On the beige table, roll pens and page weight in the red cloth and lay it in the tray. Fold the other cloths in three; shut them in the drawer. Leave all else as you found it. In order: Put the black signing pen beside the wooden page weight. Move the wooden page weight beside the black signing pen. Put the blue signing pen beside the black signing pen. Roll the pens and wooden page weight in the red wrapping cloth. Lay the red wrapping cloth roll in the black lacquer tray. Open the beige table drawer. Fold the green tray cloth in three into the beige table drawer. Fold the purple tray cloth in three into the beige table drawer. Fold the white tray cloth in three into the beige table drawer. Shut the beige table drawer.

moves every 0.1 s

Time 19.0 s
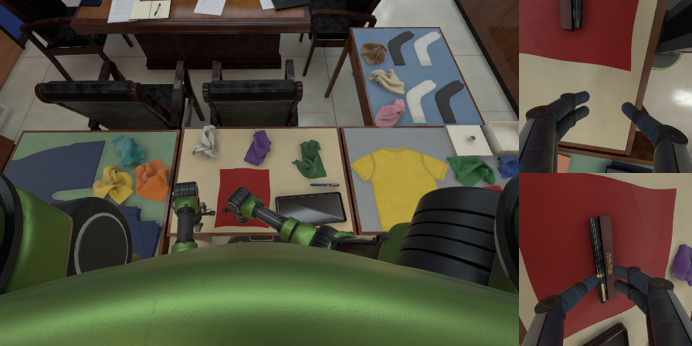C569 R483747303500591542500458591021t500480645i512518646m488518646e548654252 L435740289500600509500509400045t500532645i512469647m488470647e450651223 E500569

R530488507496500500500
R539491510495500500500
R545493512494500500500
R548494512494500500500
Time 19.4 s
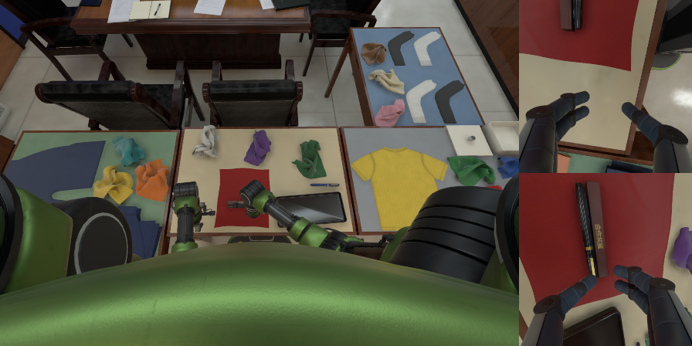C569 R495744307499593536500464593023t500479645i512519646m488519646e554655248 L435740289500600509500509400045t500532645i512469647m488470647e450651223 E500569

R549494513494500500500
R550494513494500499500
R549494513494500499500
R549494513493500499500
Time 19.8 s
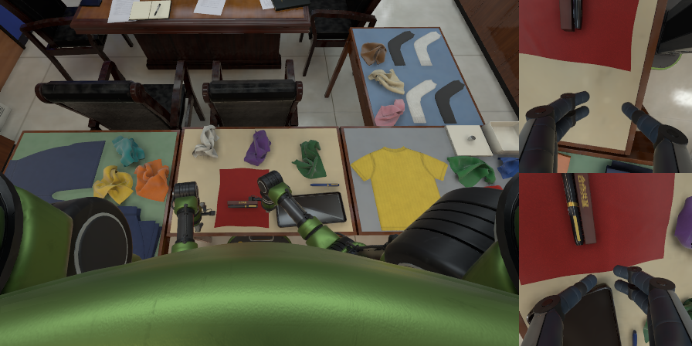C569 R512742311499596529500471596023t500479645i512519646m488519646e557655245 L435740289500600509500509400045t500532645i512469647m488470647e449651223 E500569

R550495513493500499500
R552496515494501499500
R555499516494501499500
R557501518494500499500
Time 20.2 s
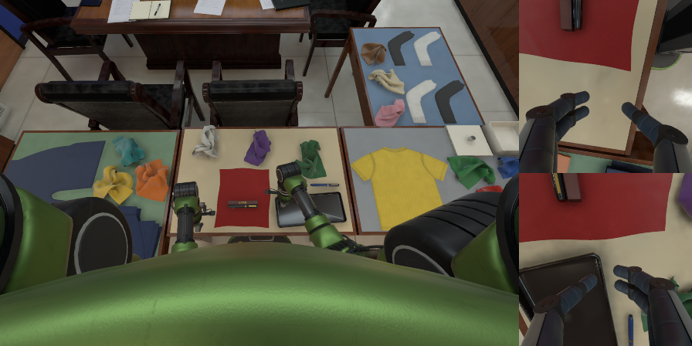C569 R529741316499598521500479598023t500479645i512519646m488519646e557655244 L435740289500600509500509400045t500532645i512469647m488470647e449651223 E500569

R558502518494500499500
R559502518494500499500
R559502518494500499500
R559501518495500499500
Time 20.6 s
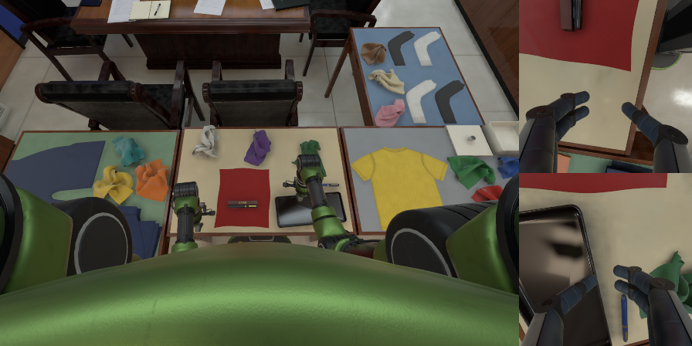C569 R548742322499599514500486599023t500479645i512519646m488520646e555655249 L435740289500600509500509400045t500532645i512469647m488470647e449651223 E500569

R559501518494500499500
R559501518494500498500
R558502518494500498500
R555503517494500498500
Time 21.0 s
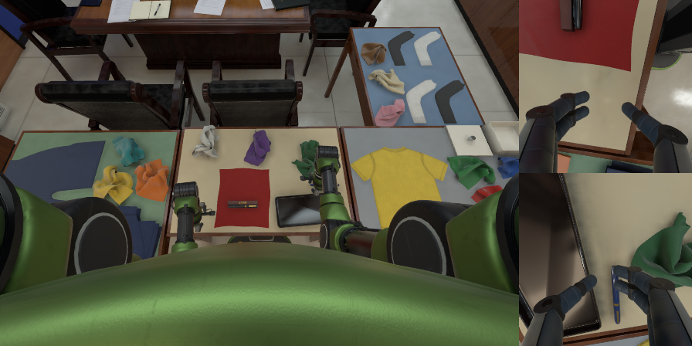C569 R567742327499600508500492600023t500479645i512519646m488520646e556654260 L435740289500600509500509400045t500532645i512469647m488470647e449651223 E500569

R550504516494500499500
R542507513495500499500
R533511509496500499500
R524514505497500499500
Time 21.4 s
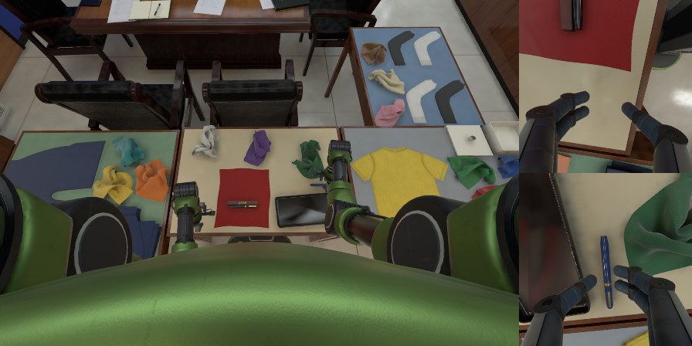C569 R580745331499600502500498600023t500479645i512519646m488520646e561651272 L434740289500600509500509400045t500532645i512469647m488470647e449651222 E500569

R517515503497500499500
R510511501
hold
hold
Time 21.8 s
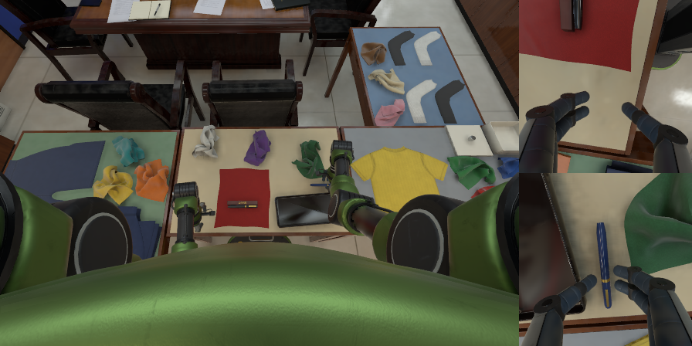C569 R584749332500600500500500600023t500479645i512519646m488520646e564649278 L434740289500600509500509400045t500532645i512469647m488470647e449651222 E500569

hold
hold
R500505499
R500511500
R500514500
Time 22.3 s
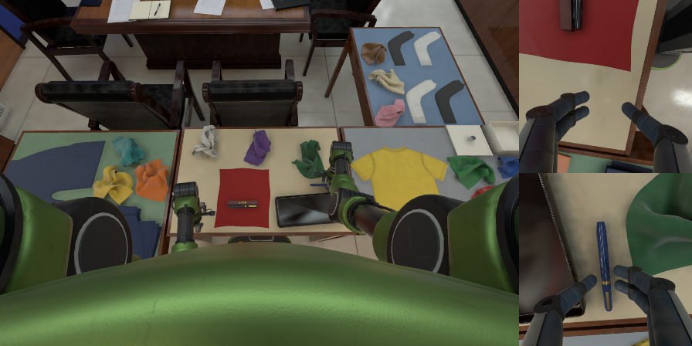C569 R584751332500600500500500600023t500479645i512519646m488520646e564648280 L435740289500600509500509400045t500532645i512469647m488470647e449651223 E500569

R500512500
hold
hold
R500500499
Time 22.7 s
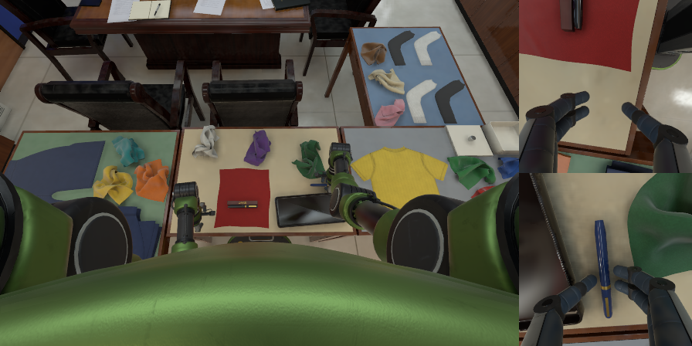C569 R584754332500600500500500600023t500479645i512519646m488520646e565647282 L435740289500600509500509400045t500532645i512469647m488470647e449651222 E500569

hold
Rt500505500i500496500m500496500
hold
Rt500505500m500496500
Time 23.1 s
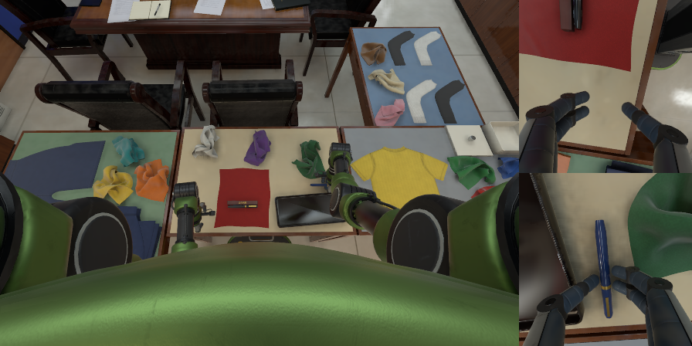C569 R584754332500600500500500600016t500483645i512516646m488516646e565647283 L435740289500600509500509400045t500532645i512469647m488470647e449651222 E500569

Rt500505500i500496500m500496500
Rt500502500i500496500m500496500
Ri500501500m500500501
Rt500505498i500498499m500497499
Rt500509496i500495498m500494497
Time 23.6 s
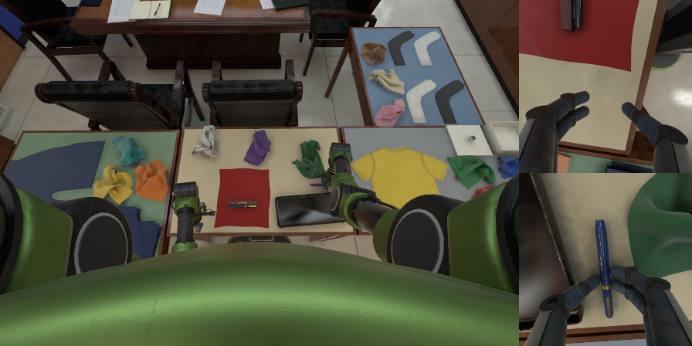C569 R584754332500600500500500600014t500485646i512516646m488515647e565647283 L435740289500600509500509400045t500532645i512469647m488470647e449651222 E500569

Rt500511495i500492497m500492496
hold
Ri500491497m500492497
Rt500509497
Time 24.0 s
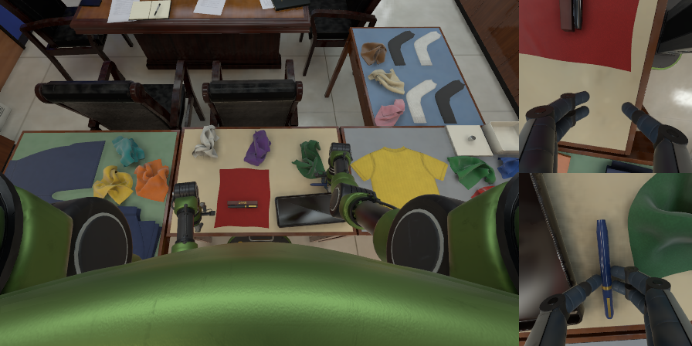C569 R584754332500600500500500600011t500487644i512515646m488515646e565647283 L435740289500600509500509400045t500532645i512469647m488470647e449651222 E500569

hold
hold
R500497499
R500493499
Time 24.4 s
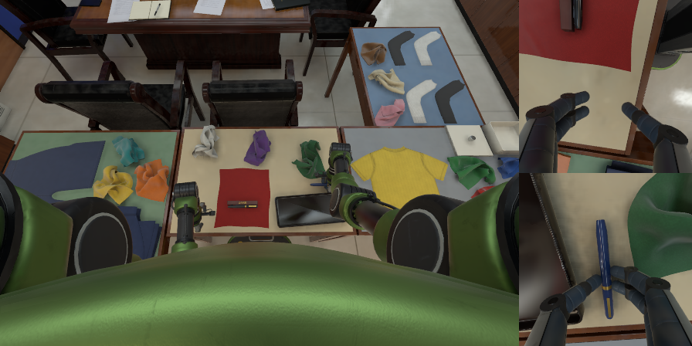C569 R584753332500600500500500600012t500487645i512515646m488515646e565647282 L435740289500600509500509400045t500532645i512469647m488470647e449651222 E500569

R500489499
R499486499
R494483497502500500500
R488480495504500500500
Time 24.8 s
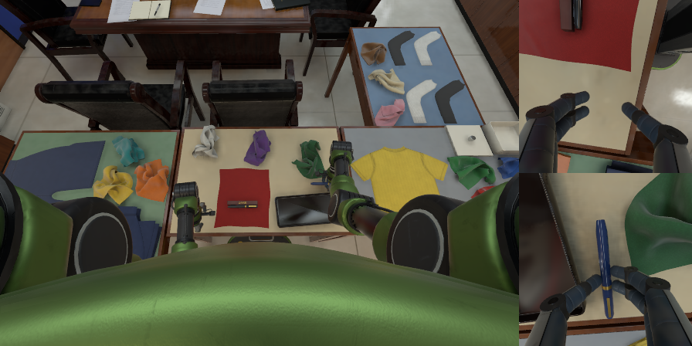C569 R583749332500600501500499600012t500487645i512515646m488515646e564649278 L434740289500600509500509400045t500532645i512469647m488470647e449651222 E500569

R481479492506500500500
R474480489506500500500
R465485486506500500500
R457489484506500500500
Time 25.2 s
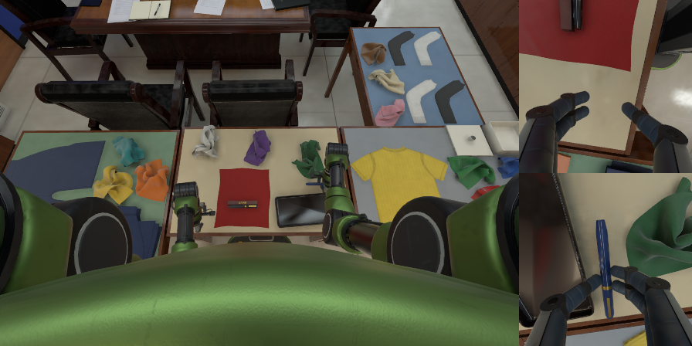C569 R574743329500600508500492600012t500487645i512515646m488515646e559653266 L435740289500600509500509400045t500532645i512469647m488470647e449651223 E500569

R449494483506500501500
R443497481506500501500
R439499480506500501500
R438500479506500501500
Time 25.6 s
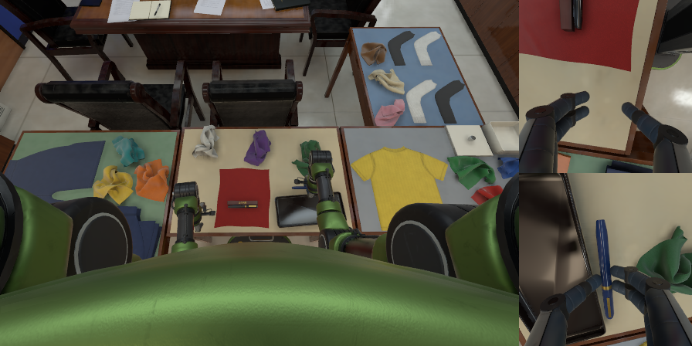C569 R556742323501599514500486599012t500487645i512515646m488515646e555654253 L435740289500600509500509400045t500532645i512469647m488470647e449651223 E500569

R438500479507500501500
R438500479507500501500
R438499479507500501500
R438499479506500501500
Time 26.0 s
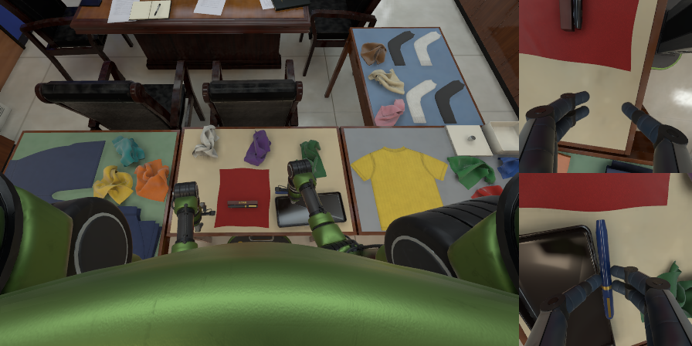C569 R535742317501598522500478598012t500487645i512515646m488515646e556655245 L435740289500600509500509400045t500532645i512469647m488470647e449651223 E500569

R438500479506500501500
R438500480506500501500
R441502480506500501500
R444503480506500502500
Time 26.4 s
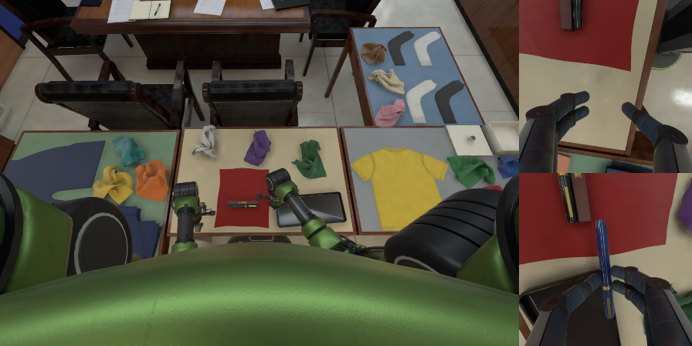C569 R516742311501596528500472596012t500487645i512515646m488515646e558655243 L435740289500600509500509400045t500532645i512469647m488470647e449651223 E500569

R446504481506500502500
R447505481507500502500
R447505482507500501500
R448505482507500501500
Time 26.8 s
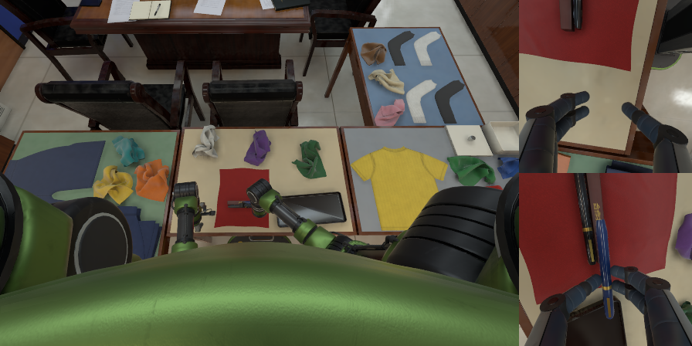C569 R498744305501593536500464593012t500487645i512515646m488515646e557655246 L435740289500600509500509400045t500532645i512469647m488470647e449651223 E500569

R451505483507500501500
R455506485506499501500
R464508488504499501500
R472509491
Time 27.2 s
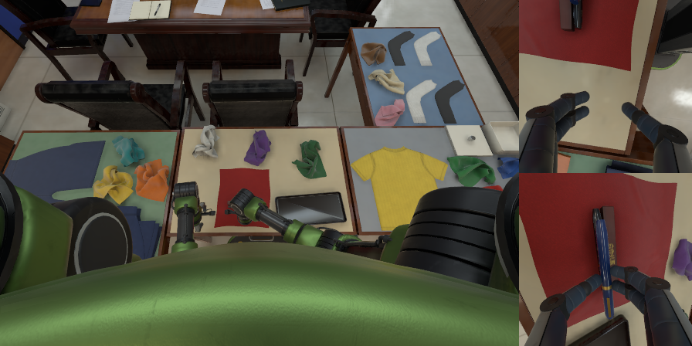C569 R484746301500591542500458591012t500487645i512515646m488515646e552655250 L435740289500600509500509400045t500532645i512469647m488470647e450651223 E500569

R481511494
R487511496
R493512498
R496510498
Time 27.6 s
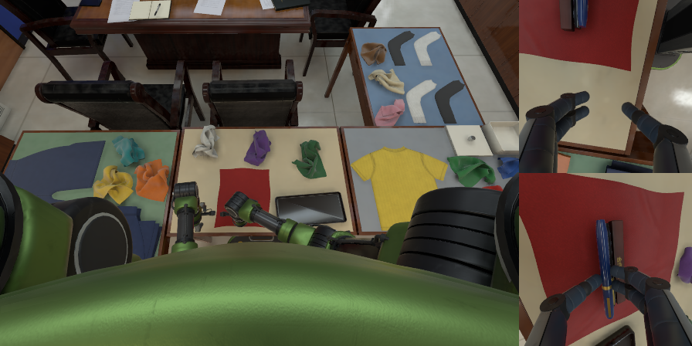C569 R480750300500591542500458591012t500487645i512515646m488515646e547654252 L435740289500600509500509400045t500532645i512469647m488470647e450651223 E500569

R499507499
hold
hold
hold
R501500499t500506498i500493498m500493498
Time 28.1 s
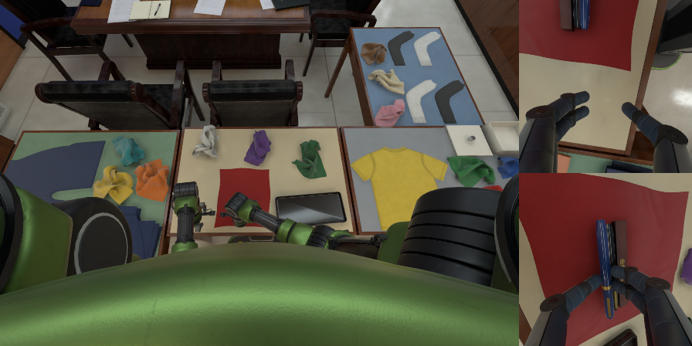C569 R480751300500591542500458591012t500486645i512515646m488515646e546654253 L435740289500600509500509400045t500532645i512469647m488470647e450651223 E500569

Rt500502499i500498499m500498499
Rt500499500i500501500m500501500
Rt500498500i500502500m500502500
Rt500498500i500503500m500503500
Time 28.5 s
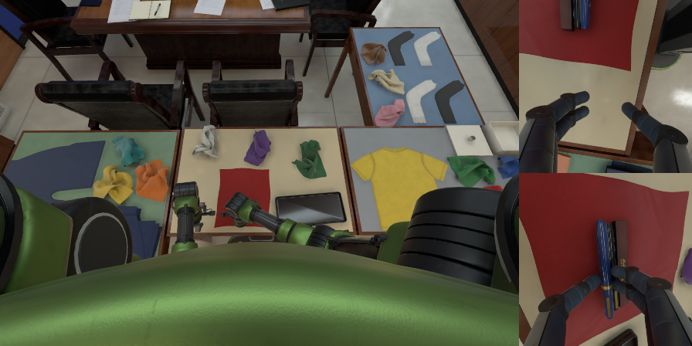C569 R480751299500591542500458591016t500484645i512517646m488517646e546654253 L435740289500600509500509400045t500532645i512469647m488470647e450651223 E500569

hold
Ri500501500m500501500
Ri500499500
Rt500498500i500499500
Ri500500501
R500499499t500498500i500501500
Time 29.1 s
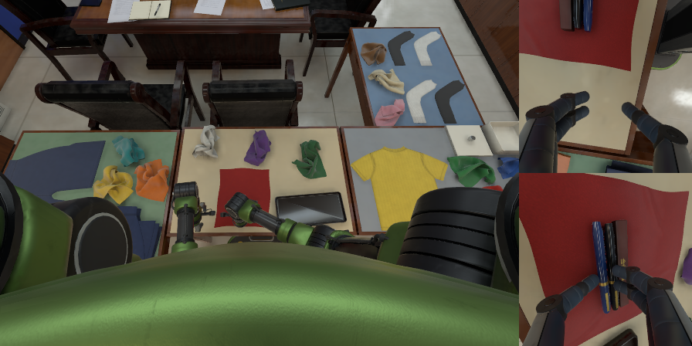C569 R480751299500591542500458591019t500482645i512518647m488518646e546654253 L435740289500600509500509400045t500532645i512469647m488470647e450651223 E500569

R501493498
R502487497
R503483496
R505483495500501500500t500495500i500505500m500505500
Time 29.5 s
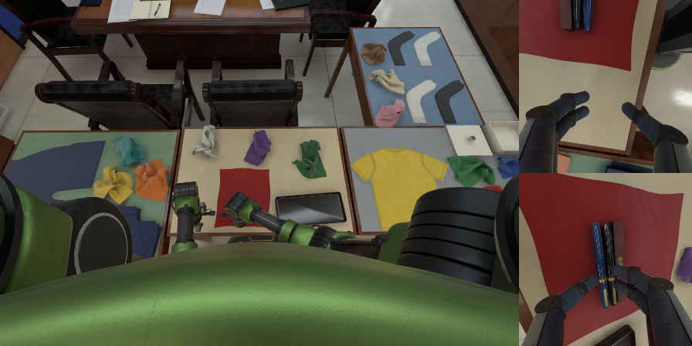C569 R480748299500591542500458591020t500481645i512518646m488518646e548654252 L435740289500600509500509400045t500532645i512469647m488470647e450651223 E500569

R507487494498506502500
R508490494496512503500 L501500499500499500500t500496500i500505500m500505500
R511494493495516504500 L503500498500493500500
R511496493495518505500 L506500498499487499500t500495500i500506500m500506500
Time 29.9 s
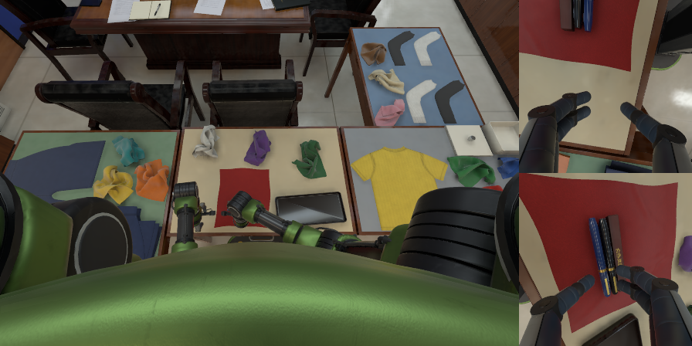C569 R483744297501592539510461592030t500476645i512523646m488523646e552655250 L435740289500600509502509400039t500529645i512473647m488473647e450651223 E500569

R513497493494518506500 L508500497499482499500t500496500i500504500
R513498493494518506500 L509501497499479499500i500503499m500502499
R513498493494518506500 L509501496499478499500t500494499i500505499m500505499
R513498493494518505500 L509501496499478498500t500499500i500502500m500502500
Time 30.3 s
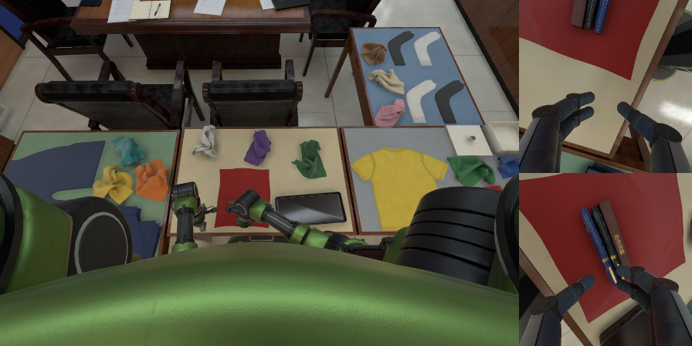C569 R487744295503595532531469590030t500476645i512523646m488523646e557655246 L437741288499600507524507403030t500524645i512477646m488477646e450651223 E500569

R513498493494519505500 L509501496499478498500t500496499i500504499m500504499
R513498493494519505500 L509501496499478498500t500501501i500498501m500498501
R513498493494518506500 L509501496499478498500
R513498493494518506500 L509500496499479499500
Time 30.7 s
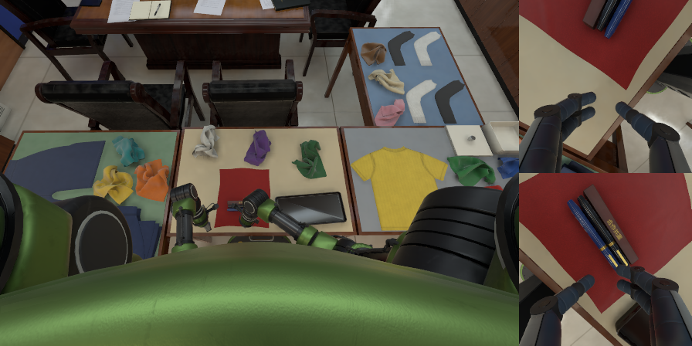C569 R491743292503597525551477583030t500476645i512523646m488523646e561654243 L440741287499600506548505412028t500523645i512478647m488478647e451651222 E500569

R513498493494518506500 L509500496499479499500t500501500i500499500m500499500
R513498493494518505500 L509500497499479499500
R512499493494518505500 L509501497499478498500
R512500493494519505500 L509502496499478498500
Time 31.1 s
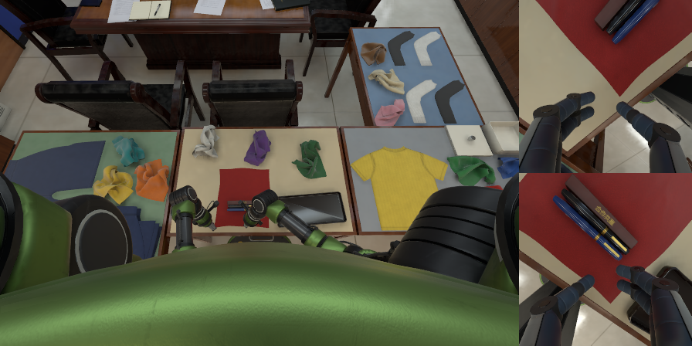C569 R495743290501599517568487572030t500476645i512523646m488523646e565654239 L443741286499600504567504426030t500524645i512477647m488477647e452650220 E500569

R510501493495519504500 L509503496499479498500
R509502493496520503500 L510504496499479499500
R508503493496520502500 L510504497499479499500
R507503493497520502500 L510505497499480500500
